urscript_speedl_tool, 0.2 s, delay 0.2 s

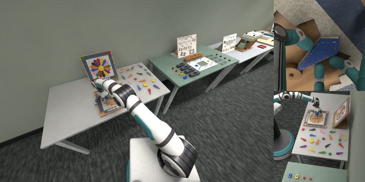R -323 778 564, 2 100 5, -33 -4 94, 34, tips 0 -28 133, 104 -33 137, 14 20 133, -14 19 132, -104 -34 137. Base. Camera 797, 0 75 66, 100 0 0

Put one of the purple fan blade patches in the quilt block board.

speedl(in_tool([-0.004, 0.000, -0.003, 0.00, 0.00, 0.00]), a=5)
rq_move(189)
set_thumb([0.000, 0.005, -0.005])
set_index([0.016, -0.007, -0.013])
set_middle([0.000, 0.000, 0.000])
set_ring([0.000, 0.000, 0.000])
set_little([-0.015, -0.005, -0.013])
set_base([0.000, 0.000, 0.00])
